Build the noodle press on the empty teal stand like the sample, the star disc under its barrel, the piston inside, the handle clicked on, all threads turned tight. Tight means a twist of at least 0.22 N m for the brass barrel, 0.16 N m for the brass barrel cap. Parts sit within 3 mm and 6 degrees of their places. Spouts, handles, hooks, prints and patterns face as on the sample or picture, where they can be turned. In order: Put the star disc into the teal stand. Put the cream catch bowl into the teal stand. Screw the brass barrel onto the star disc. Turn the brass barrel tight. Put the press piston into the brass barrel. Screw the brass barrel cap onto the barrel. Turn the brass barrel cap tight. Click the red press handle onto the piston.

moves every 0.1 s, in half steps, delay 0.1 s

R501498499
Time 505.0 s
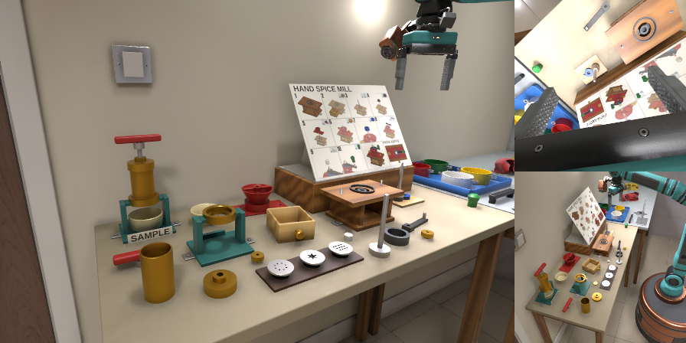C516 R604501445500600500400500490110

R496502493
R488510487500498500500
R470526471500494500500
R452546455500492500500
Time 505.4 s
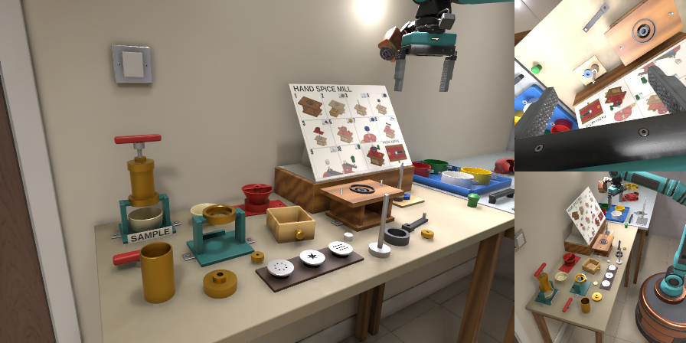C516 R603502444500600500401500490110

R438562440500488500500
R430570432501488501500
R424572429501486501500
R421576429501486501500
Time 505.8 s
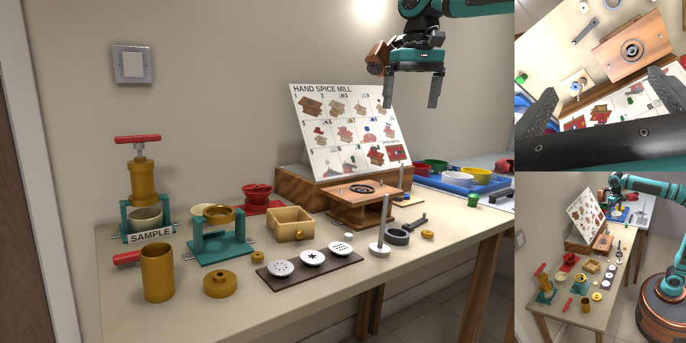C516 R591513434500600500401500483110

R421576429499486501500
R423576427499486501500
R423576427499486501500
R421574429501486501500
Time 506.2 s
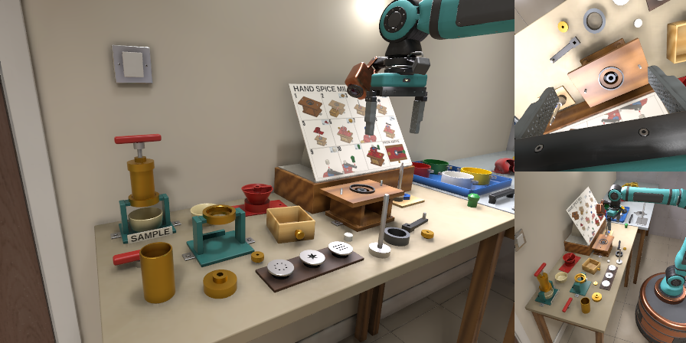C516 R577527422501600500403501474110

R421574429501488501500
R421574429499488501460
R423576427499486501460
R423576427499486501461
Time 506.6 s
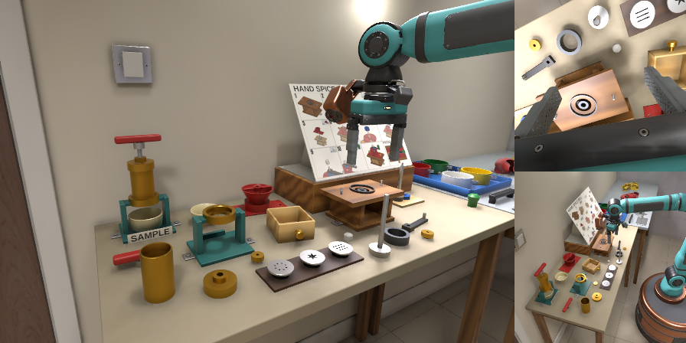C516 R563541410501600500406501467091

R423576427500486503500
R421576429500486503500
R421576429499486501500
R420576427499486501500
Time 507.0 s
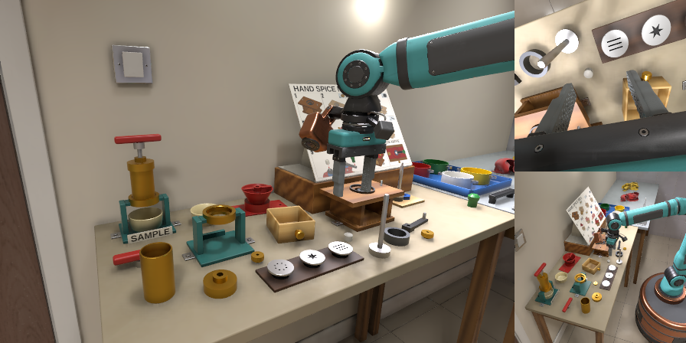C516 R547556396500600500410500457063

R423572430499488501500
R427570434499488501500
R439556445499490501500
R456542459
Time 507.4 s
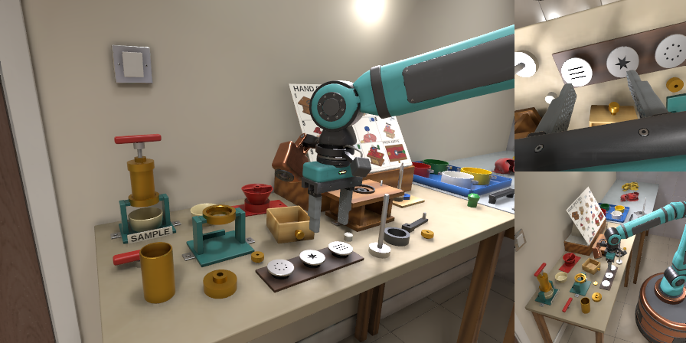C516 R535568386501600500413501451063

R474522475501496501500
R489508488
hold
R501498499499500501500
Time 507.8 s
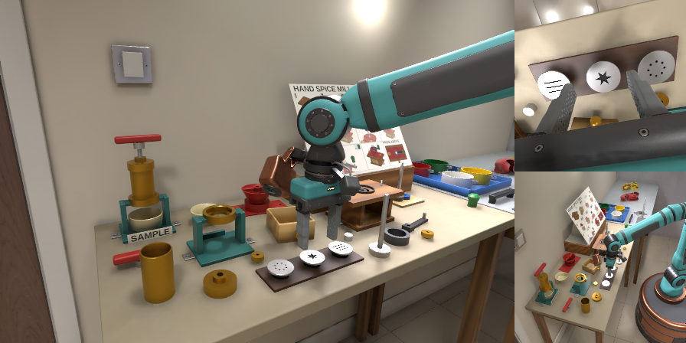C516 R530572382500600501414501449063

hold
hold
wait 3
R503494497
hold
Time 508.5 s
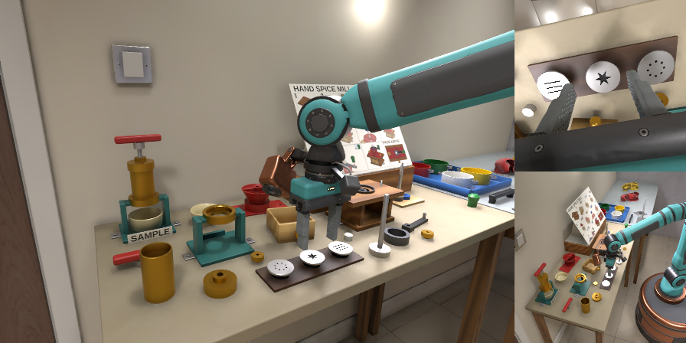C516 R530572382500600500414500449063

hold
hold
R503500500
R501506501
R498516504
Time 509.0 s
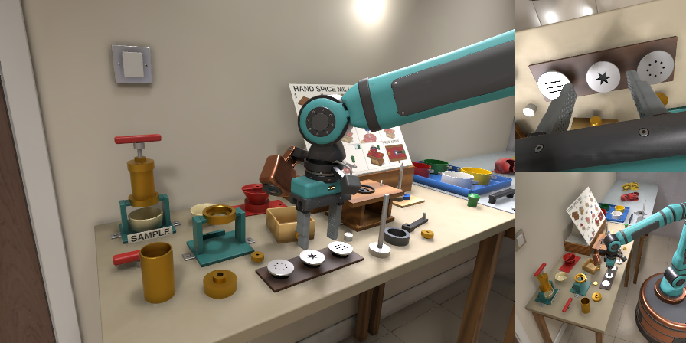C516 R531572382500600500414500449063

R493530507
R491542508
R493540507
R499530501
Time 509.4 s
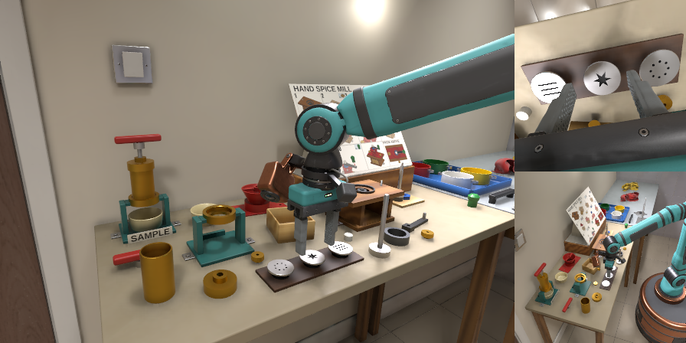C516 R529578383500600500414500449063

R501514499
R501506499500500500460
R501500499500500500460
R501500499500500500460
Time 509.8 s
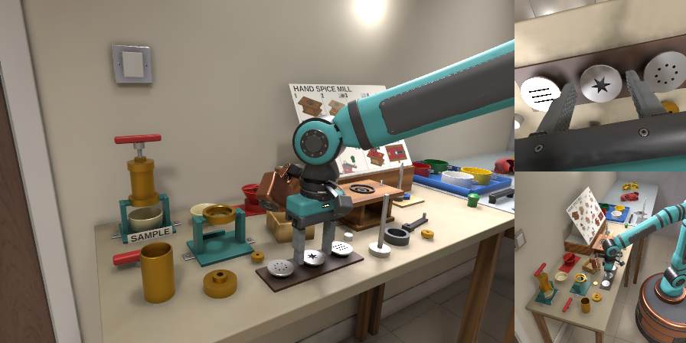C516 R529581383500600500414500449050

R501498499500500500490
R501496499500500500490
R501486499500500500490
R501470499
R500442500
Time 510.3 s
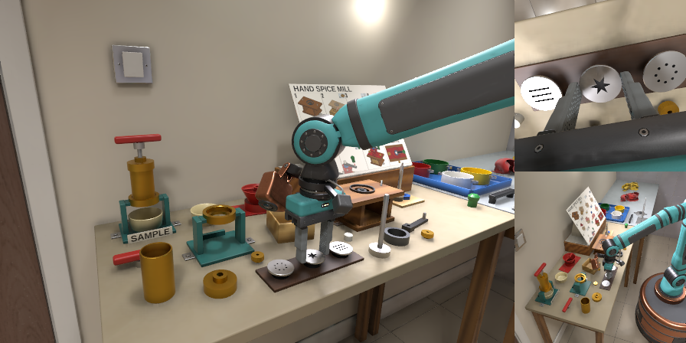C516 R529580383500600500414500449049

R494416500501498501500
R479400507500494500500
R457398513500484500500
R429418524500464500500
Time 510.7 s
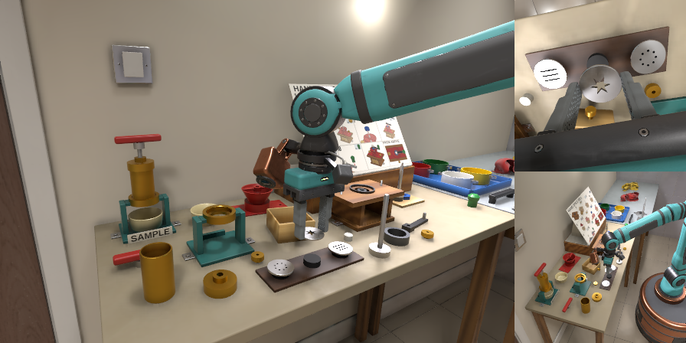C516 R527566384500600500415500447049

R409440529500442500500
R393464533500428500500
R387478535500422500500
R386488537500422500500
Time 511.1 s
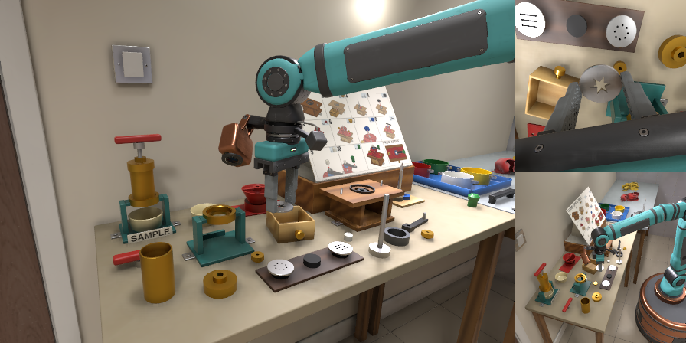C516 R510556390500600500438500421049

R386490537501424501500
R392490534501428501500
R402490530500434500500
R424492525500448500500
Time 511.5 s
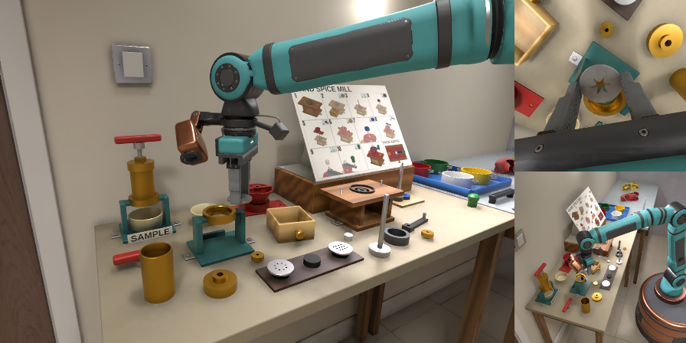C516 R490555396500600500480501402049

R450494517499464501500
R476496509
hold
hold
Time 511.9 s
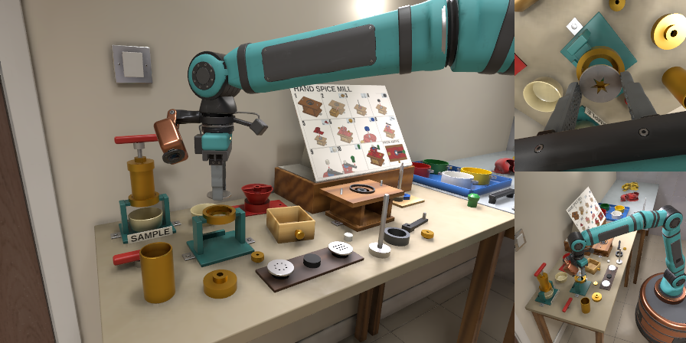C516 R481554400500600500500500400049

hold
hold
R503508497
R503520497500498500500
R503534497
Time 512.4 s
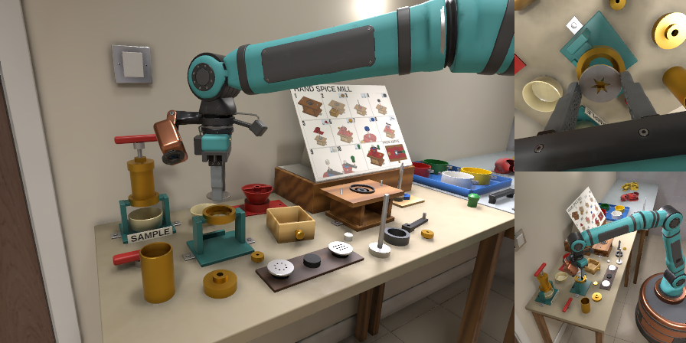C516 R481555400500600500500500400049

R503540497
R503534497
R503524497
hold
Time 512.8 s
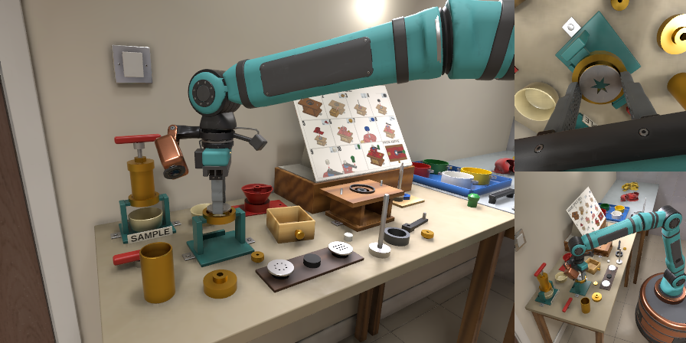C516 R481563399500600500501500400049

R501502499501500501500
hold
hold
hold
R501498499500500500510
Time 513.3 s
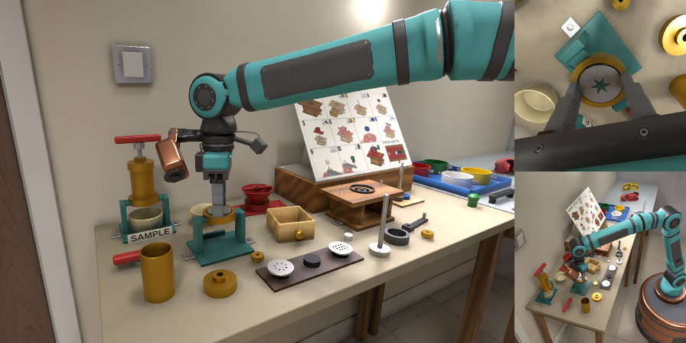C516 R481563399500600500501500400049

R501498499500500500509
hold
hold
R501490499500496500500
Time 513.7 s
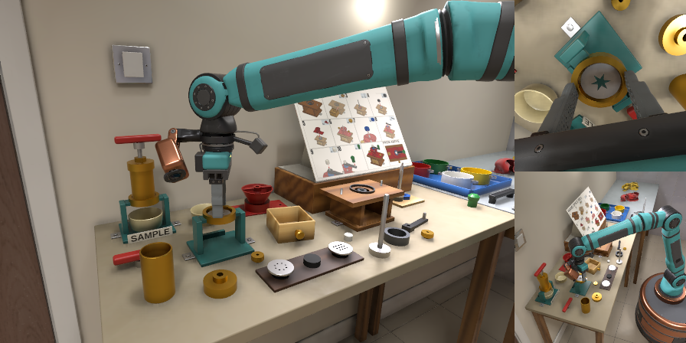C516 R481563399500600500501500400058

R501478501500488500500
R495470518500476500500
R483468549501460501500
R470478581500446500538
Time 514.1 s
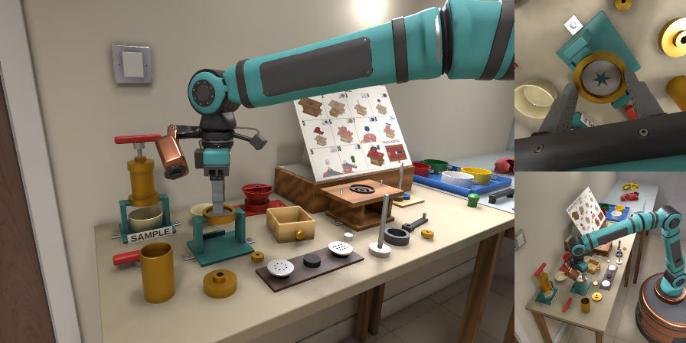C516 R481560401500600500511500401058

R461486604500436500500
R456496613500430500500
R456504616500430500500
R462522605503432500500
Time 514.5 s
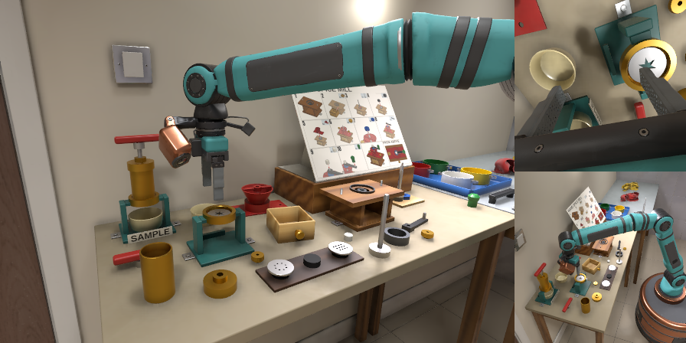C516 R474558419500600500548500412096

R470550584503434500500
R480562555503444500500
R489554527500458500500
R497536508500476500500
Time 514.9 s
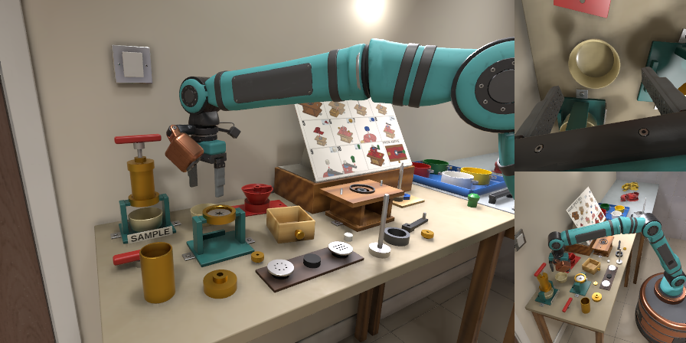C516 R469566433500600500575500434096

hold
hold
hold
hold
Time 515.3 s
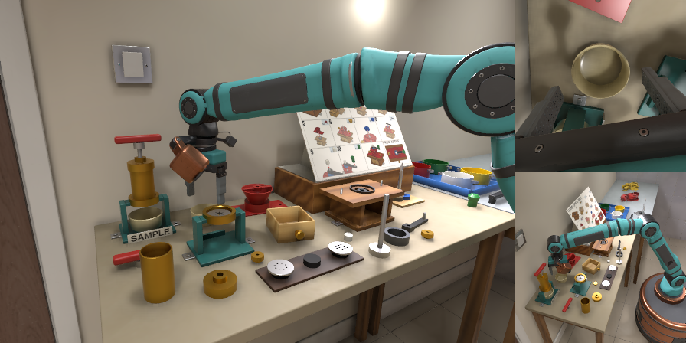C516 R468570434500600500581500442096

R501510499
R503524500
R504544499
R503554497
R503550497
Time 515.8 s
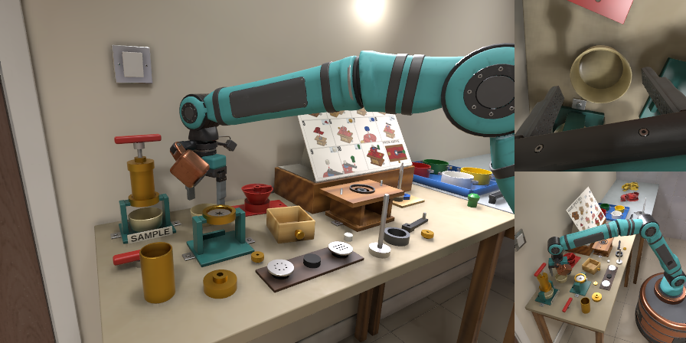C516 R468574434500600500581500442096

R501536499
R501518499
R501506499
hold
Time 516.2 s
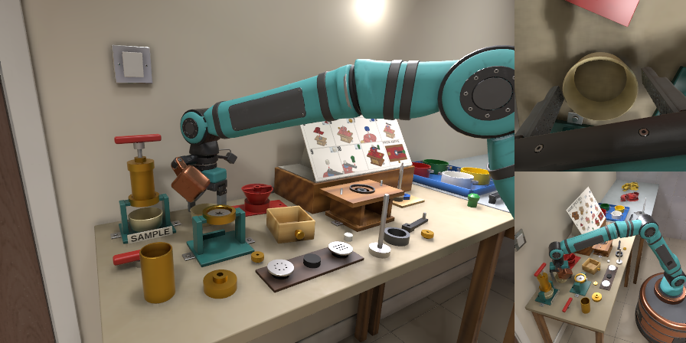C516 R468582434500600500581500442096

hold
R501496499500498500478
hold
hold
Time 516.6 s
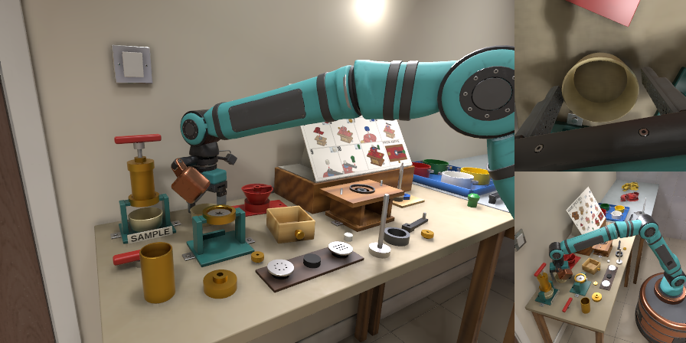C516 R468583434500600500582500442079

hold
R503490497
R503478497500496500500
R503454497500488500500
R504424496500478500500
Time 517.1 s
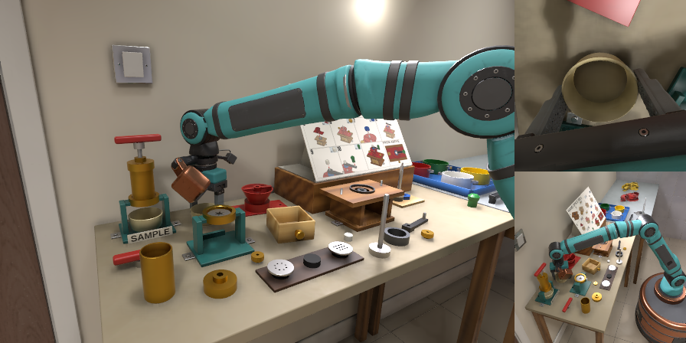C516 R468582434500600500582500443079

R509400486500470500500
R515388469500464500500
R524392447500462500500
R533406424500460500500
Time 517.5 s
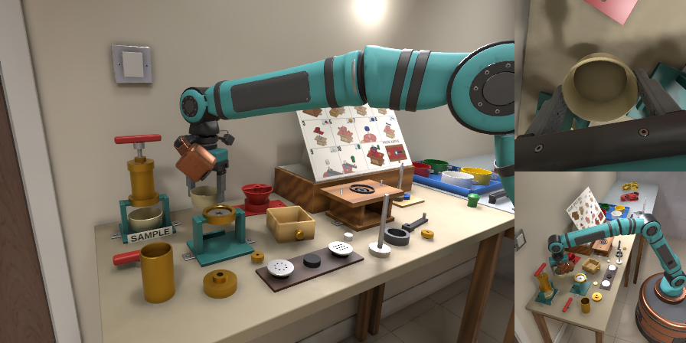C516 R470565431500600500592500460079

R542424408500462500500
R546440398500462500500
R549452392500462500500
R550456390500460500500
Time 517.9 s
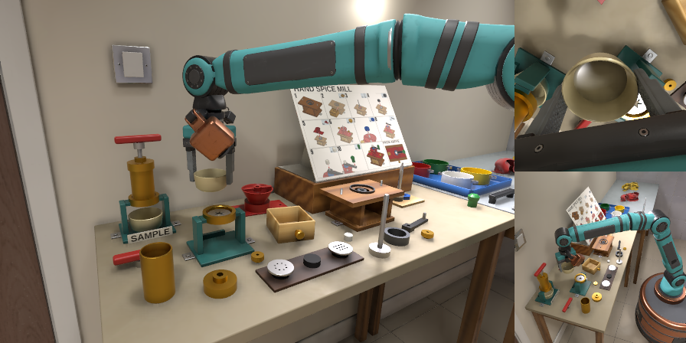C516 R475553418500600500598500480079

R551458388500460500500
R551460388500462500500
R551478391499462499500
R548508397499462499500
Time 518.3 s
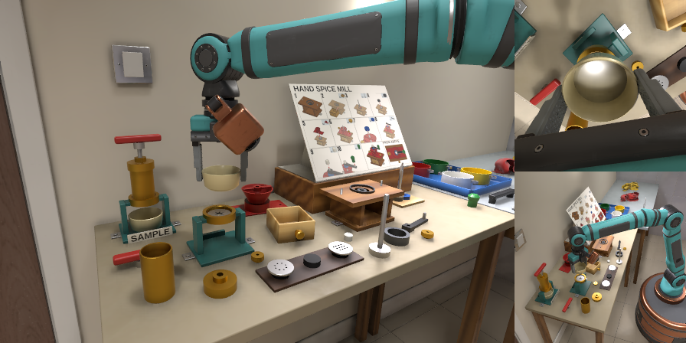C516 R484546398500600501600500504079

R539546416499460499500
R527584444500462500500
R515604469500462500500
R506610489500464500500
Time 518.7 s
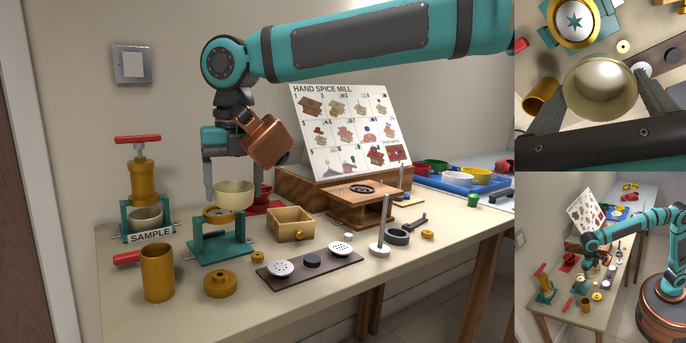C516 R491555382500600501595500530079

R502592496500470500500
R501566499500478500500
R503538497500488500500
R503516497
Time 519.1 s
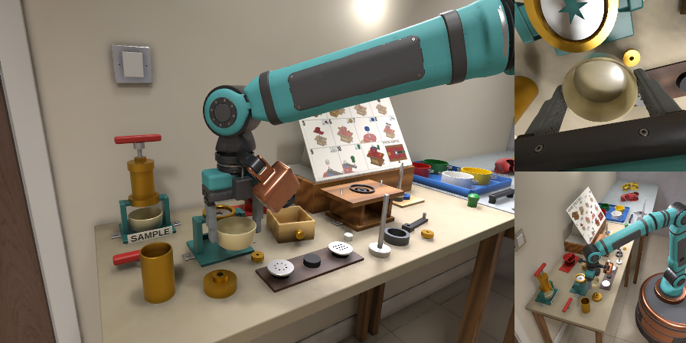C516 R491571382500600500588500547079

hold
hold
hold
R500504506
R495514513
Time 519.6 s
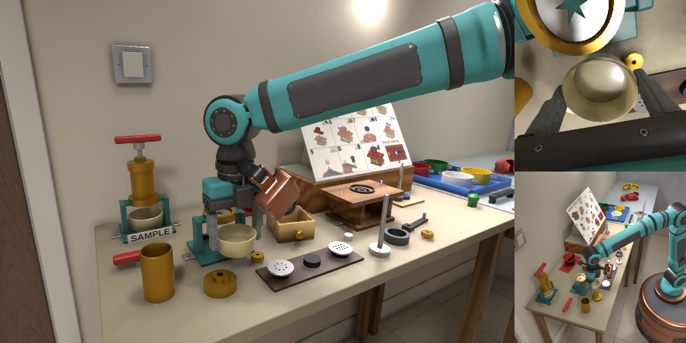C516 R491572381500600500588500548079

R487524527
R481526535
R476524545
R476518545
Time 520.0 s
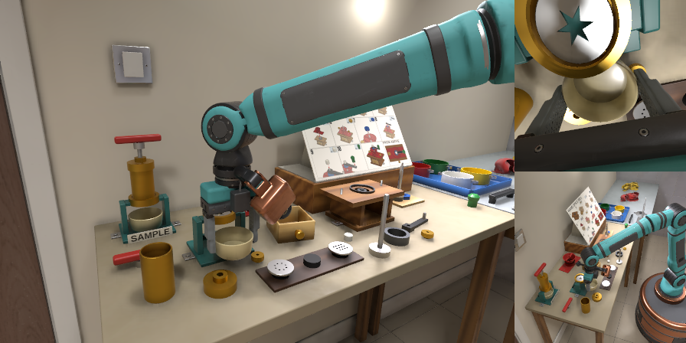C516 R488577386500600500588500548079

R481514538
R487514527
R494508514
R498502504500500500510
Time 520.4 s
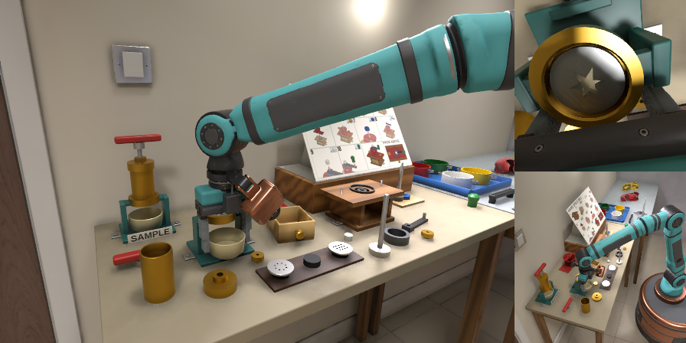C516 R485580393500600500588500548079

R501498499500500500509
hold
R501498499
hold
R506492492
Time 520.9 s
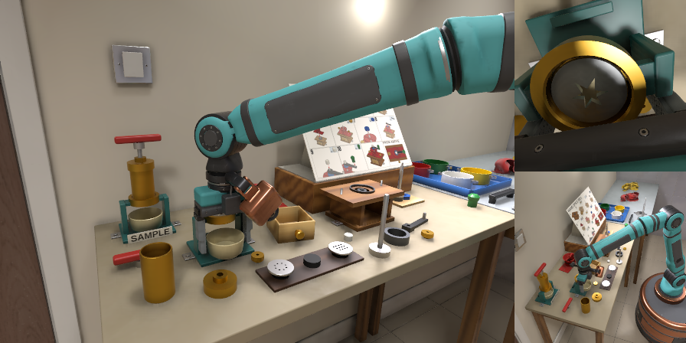C516 R485581393500600500588500548088

R512486481
R521482464
R528482451
R528488451
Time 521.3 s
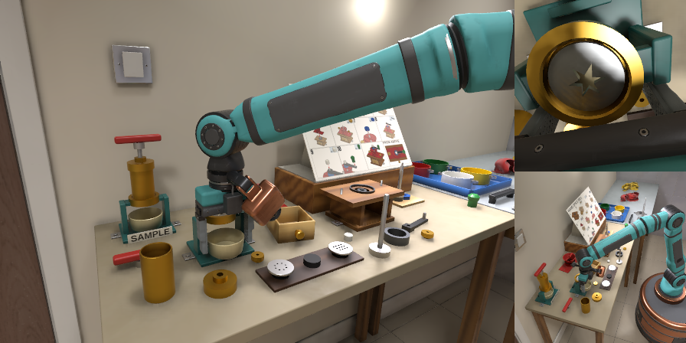C516 R486579391500600500588500548088

R524492461
R513496476
hold
R503498497
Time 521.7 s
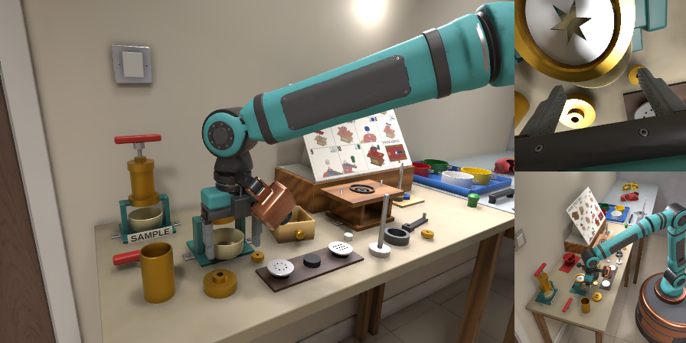C516 R490578384500600500588500548088

R501496499500500500462
hold
R501496499
hold
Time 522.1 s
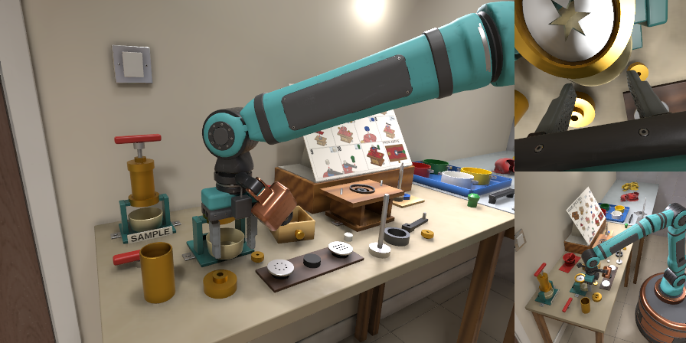C516 R490578383500600500588500548052

R501498501
R497498506
R494498511
R491498520
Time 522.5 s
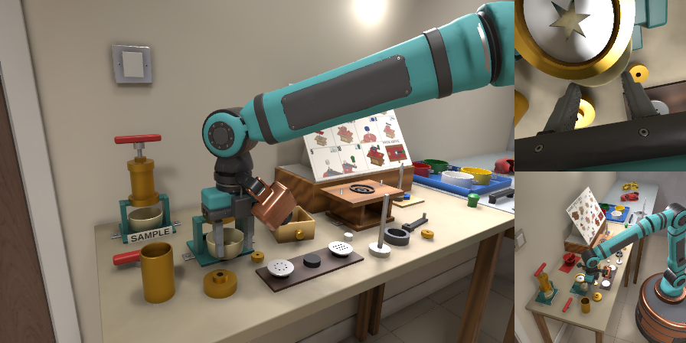C516 R490578384500600500588500548050

R489498524
R488498525
R488496522
R491496517
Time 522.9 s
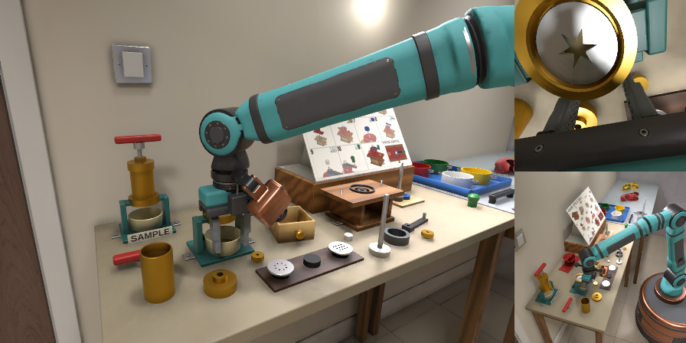C516 R488578388500600500588500548050

R493496513
hold
hold
hold
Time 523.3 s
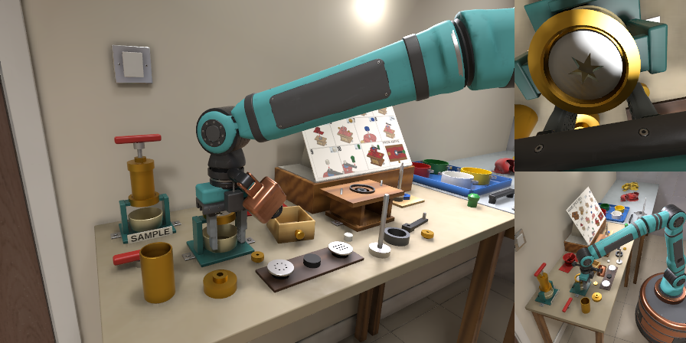C516 R486578390500600500588500548050

hold
R500498503
R498498504
R498498507
R497496508
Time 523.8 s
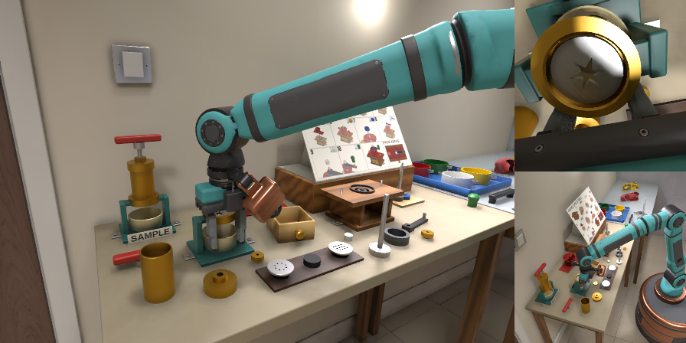C516 R486578391500600500588500548050

R497496508
R497496506
R497496506
hold
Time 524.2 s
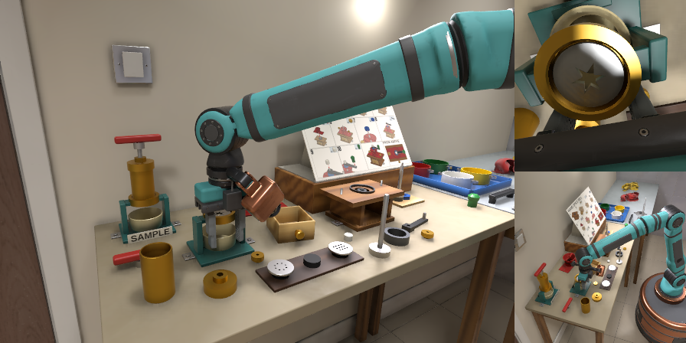C516 R485578392500600500588500548049

hold
R503490494499500501500
R507478487
R507444485499496501500
R506412483500492500500
R491392476500490500500
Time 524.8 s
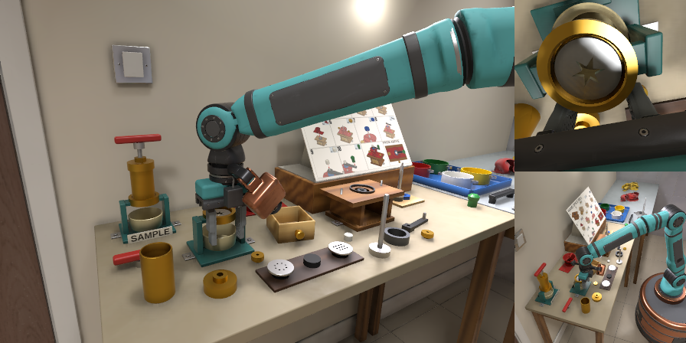C516 R486575391500600500587500549050

R471392464500488500518
R449404444500486500500
R434424428500486500500
R423454416500486500500
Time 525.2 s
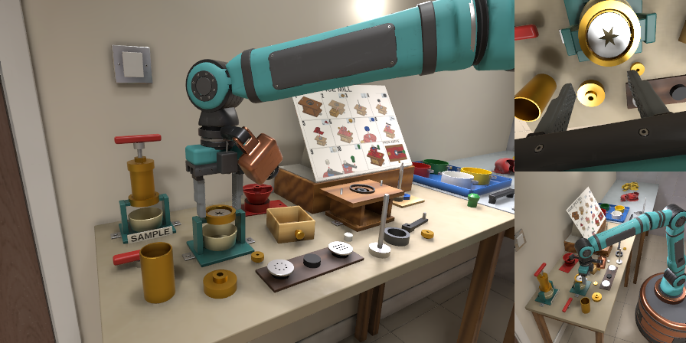C516 R482557385500600500583500555068

R419486409500486500500
R422516412500486500500
R430536420500488500500
R448536442499492501500
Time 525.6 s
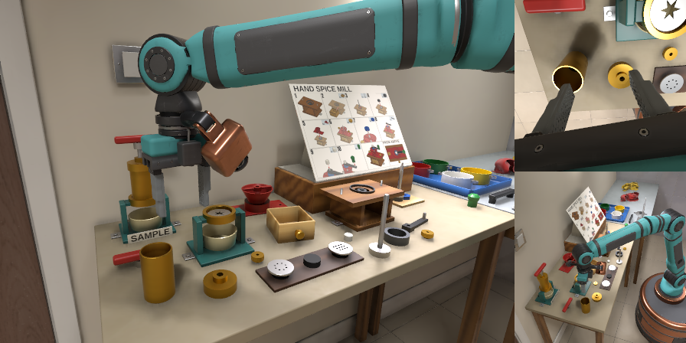C516 R467552371500600500578500562068

R466528461499494501500
R484512480
R495504489
hold
